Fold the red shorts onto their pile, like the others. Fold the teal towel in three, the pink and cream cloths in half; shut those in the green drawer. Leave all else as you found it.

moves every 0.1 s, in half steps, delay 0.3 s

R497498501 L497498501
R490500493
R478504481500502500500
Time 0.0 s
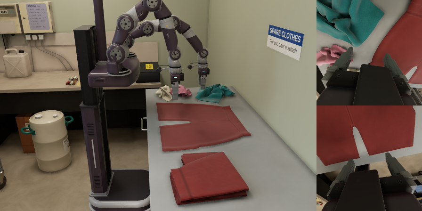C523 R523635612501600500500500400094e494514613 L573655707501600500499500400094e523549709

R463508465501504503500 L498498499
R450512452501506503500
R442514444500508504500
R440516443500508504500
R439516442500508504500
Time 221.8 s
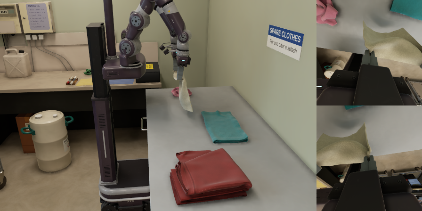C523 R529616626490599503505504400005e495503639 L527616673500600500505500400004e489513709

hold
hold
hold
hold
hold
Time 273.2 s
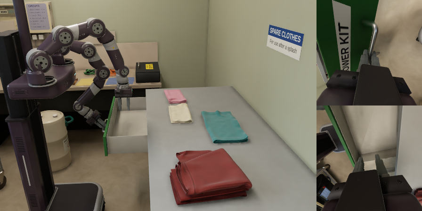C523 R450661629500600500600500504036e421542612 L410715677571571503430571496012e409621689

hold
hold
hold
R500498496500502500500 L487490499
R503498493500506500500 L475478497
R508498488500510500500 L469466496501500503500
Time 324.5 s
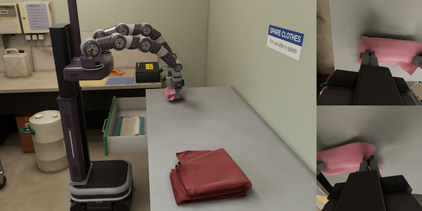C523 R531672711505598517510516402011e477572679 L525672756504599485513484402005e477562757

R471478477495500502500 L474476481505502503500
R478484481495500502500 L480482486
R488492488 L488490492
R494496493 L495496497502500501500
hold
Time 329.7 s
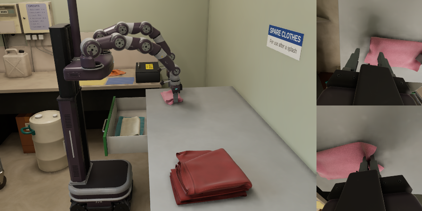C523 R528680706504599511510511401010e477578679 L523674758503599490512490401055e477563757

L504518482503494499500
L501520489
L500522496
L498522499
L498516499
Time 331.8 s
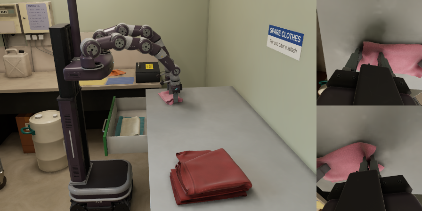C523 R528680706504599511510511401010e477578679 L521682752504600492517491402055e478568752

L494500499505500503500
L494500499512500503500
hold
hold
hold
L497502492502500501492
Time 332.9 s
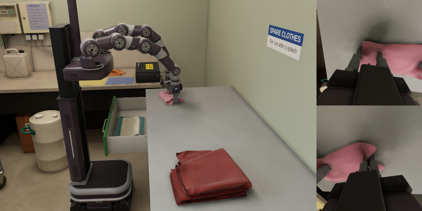C523 R528680706504599511510511401010e477578679 L521681749503600497517496402039e478568749

L499504488500500500492
hold
L498502499500500500492
hold
L497504501502500501493
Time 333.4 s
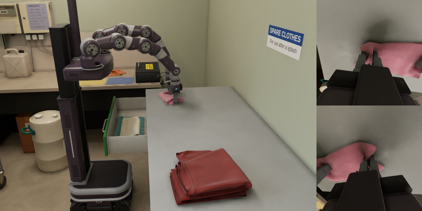C523 R528680706504599511510511401010e477578679 L521681746503600497517496402023e478568747

L497502501502500501532
L496498505
L496496509
L495494511
L494492513
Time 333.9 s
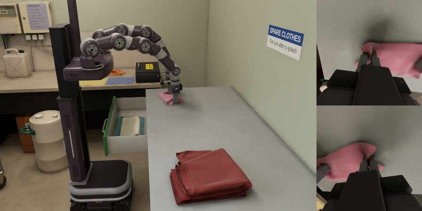C523 R528680706504599511510511401010e477578679 L521681747502600497517497402048e478568747

L495494515
L496494514
L497496507
hold
hold
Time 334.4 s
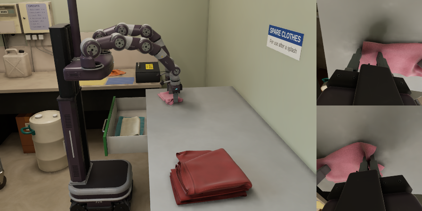C523 R528680706504599511510511401010e477578679 L520680751502600497517497402048e478566749

hold
L499498511
L498498523
L494496528
L489492528
L486480520
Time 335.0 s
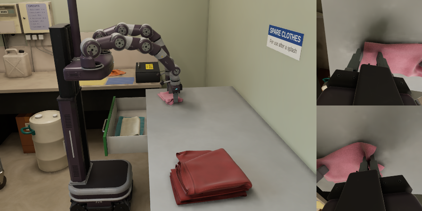C523 R528680706504599511510511401010e477578679 L520680753502600497517497401048e478566751

L481472509
L475472502500504500500
L471476495499508502500
L468482489497512501500
L466488484496514503500
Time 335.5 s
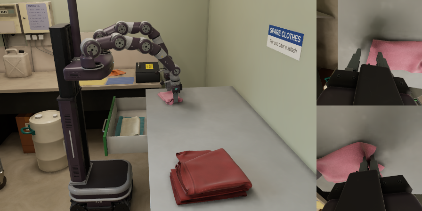C523 R528680706504599511510511401010e477578679 L516675758503600497516497401048e476560754

L470492484498512504500
L476494486499510502500
L484496492
hold
hold
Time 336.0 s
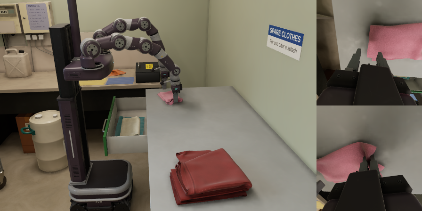C523 R528680706504599511510511401010e477578679 L508672755501600495505495400048e474554753

hold
L494502495497498501492
L491508491497494501500
L486514487496490500492
L484516486494488499500
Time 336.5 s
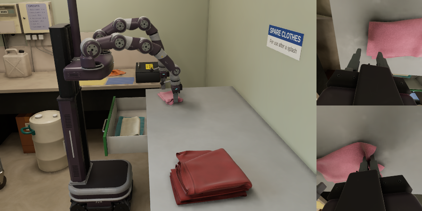C523 R528680706504599511510511401010e477578679 L507673754500600494506494400040e474554753

L485518489495486497500
L491520491495488497500
L494522495496490500500
L497522496496494498500
L497518496498498499500
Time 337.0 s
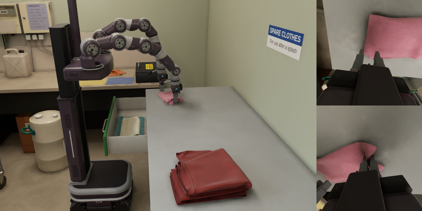C523 R528680706504599511510511401010e477578679 L505678751502599490516490402032e475557754

L498512499
L498506499
hold
hold
L499506493500500500492
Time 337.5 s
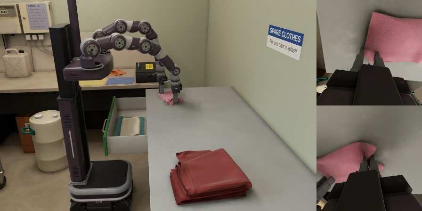C523 R528680705504599511510511401010e477578679 L505682751502599488519488402032e475561754

L499506488
L500506487500500500492
L497506488
L497506492500500500493
L496506494
L497506496499500502495
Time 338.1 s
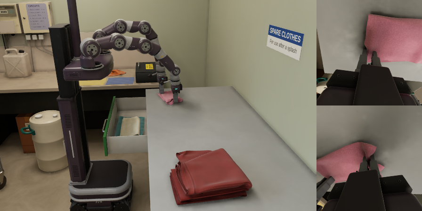C523 R528680706504599511510511401010e477578679 L505682749503599488519488402017e475561753

hold
L496506498500500500497
hold
hold
L497498496
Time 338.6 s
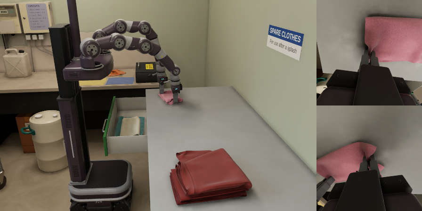C523 R528680705504599511510511401010e477578679 L505682749503599488519488403007e475561753

L500488496502500501500
L504474495504502502500
L507460494504502502500
L510458494503500504500
L513460495503498508500
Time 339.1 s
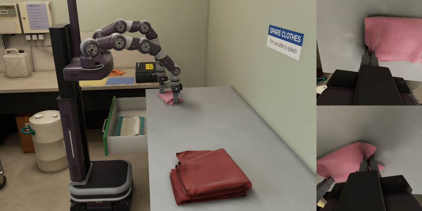C523 R528681706504599511510511401010e477578679 L506680748502599489519488402006e475559752

L517462497504498511500
L519464498506500511500
L521464497506500511500
L522462495505498509500
L520462494505498509500
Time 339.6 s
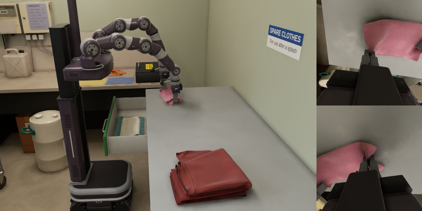C523 R528680706504599511510511401010e477578679 L510670747496600492520493402006e475553749

L520466496505498509500
L517472497504498506500
L511480496505498504500
L504488497
hold
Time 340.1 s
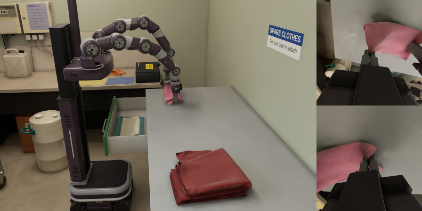C523 R528680706504599511510511401010e477578679 L516660746488599496522499402006e475552747

L498498499
hold
hold
L494506499499502497500
L488514501497502496500
L482524500496500494500
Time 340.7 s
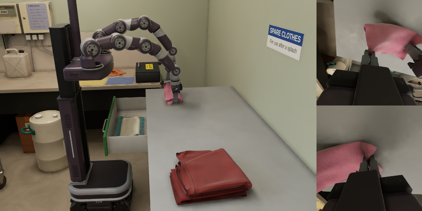C523 R528680706504599511510511401010e477578679 L517658746487599497522500403006e476552746

L478530501496500489500
L476532500496502489500
L474532499496502489500
L474534499496500489500
L477532498498500490500
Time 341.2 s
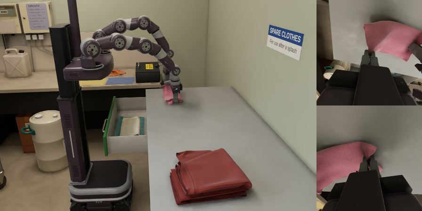C523 R528680706504599511510511401010e477578679 L512667746494600494521495402006e475552748

L481526498497500492500
L486518498499500493500
L489508499
hold
hold
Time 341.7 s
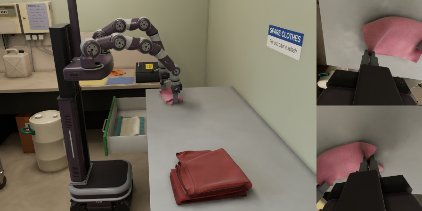C523 R528680706504599511510511401010e477578679 L508674746501600492520492402006e475554749

hold
L500498500498500499505
hold
hold
hold
hold
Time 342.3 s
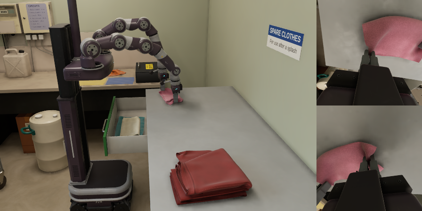C523 R528680706504599511510511401010e477578679 L507674747502600492520491402012e475555749

hold
L496506500502500501500
L494514504
L493516506502500501500
L492516507503500499500
L494516508504500500500
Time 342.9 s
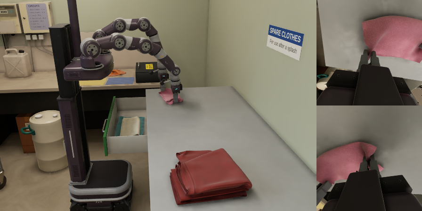C523 R528680706504599511510511401010e477578679 L507676747501600492520492402012e475556749

L495516506504500500500
L496508503
hold
hold
L496498505500500500528
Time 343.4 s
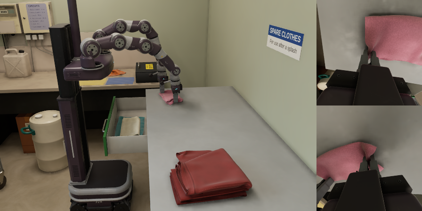C523 R528680706504599511510511401010e477578679 L506680749501600495520495402012e476559750

L496500509
L497500512
L497498512
L495496511
L495496511
hold
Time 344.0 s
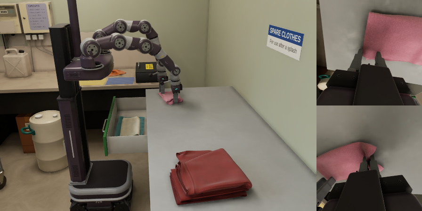C523 R528680706504599511510511401010e477578679 L505680751501600495520494402040e476559752

hold
hold
L496496509
L493496519
L494494522502506501500
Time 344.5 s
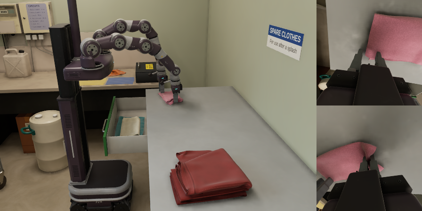C523 R528680706504599511510511401010e477578679 L505680753501600495520494402040e475559753

L496492518502514501500
L498488510503522499500
L497484505504530500500
L499480502504534500500
L502478501504532500500
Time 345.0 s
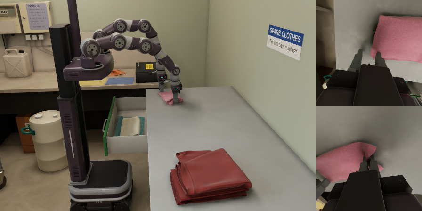C523 R528680706504599511510511401010e477578679 L504679757501600495513495401040e475558756

L502480501503532499500
L502484501503534499500
L500488500503534499500
L498492499503532499500
L498496499503532499500
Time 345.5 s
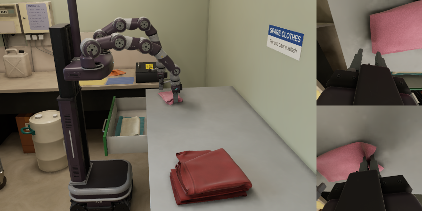C523 R528680706504599511510511401010e477578679 L505674758501600499483499401040e474554755

L501498498502532501500
L501498498500534500500
L499498497501534498500
L497496496501532498500
L499496497501532498500
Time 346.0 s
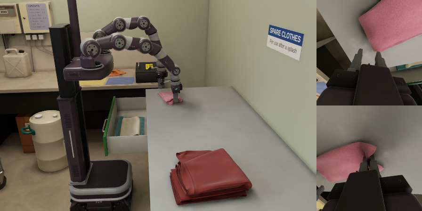C523 R528680706504599511510511401010e477578679 L505673758501600500453501411040e474553754

L499498497501534498500
L500498496501534498500
L500496496501532498500
L500496496501532498500
L498498495501532498500
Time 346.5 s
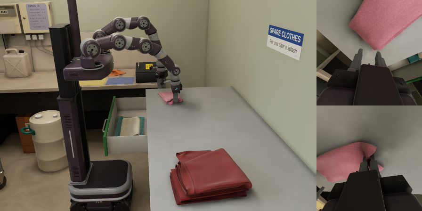C523 R528680706504599511510511401010e477578679 L505673758502600501428502431040e473553753

L498498495500532500500
L499498493502534501500
L499498493503534499500
L499498493501532498500
L499498493501532498500
